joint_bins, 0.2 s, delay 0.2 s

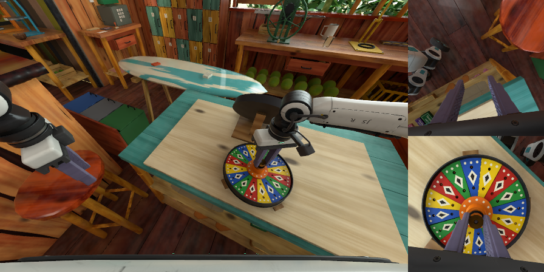R joints 90 51 -101 113 -94 80 -124, 415 -219 101, 0 0 -100, -11 99 0, 29. L joints 66 82 -59 128 92 -98 0, 330 348 183, 0 0 -100, 72 70 0, 50. Torso joints 392. Base. Head 0 49. Camera 148 0 558, 66 0 -75, 0 -100 0

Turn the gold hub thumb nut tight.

125 128 132 128 127 130 212 0 128 128 128 128 128 128 128 100 128 128 128 128 128 128
